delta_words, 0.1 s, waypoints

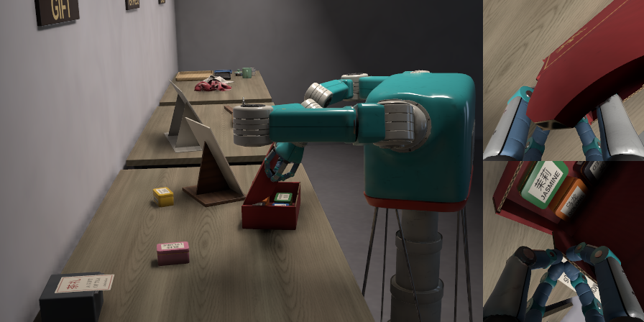R 114 501 1953, -54 84 -5, -81 -50 29, 5, tips 0 -10 121, 13 0 122, 0 8 120, -7 0 119. L 77 506 1727, -48 85 23, 12 -20 97, 11, tips 0 14 123, 11 0 121, 0 -10 121, -9 0 120. Base. Camera 665, -1 26 97, 100 3 0

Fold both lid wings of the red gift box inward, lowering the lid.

R right 5 down 10 cw 1 tipleft 5 close 5t500502499i491500496m500498499r501500500 L right 7 down 10 near 1 tipaway 1 tipleft 5 close 5t500497499i498500499m500502500r499500501 B500500500
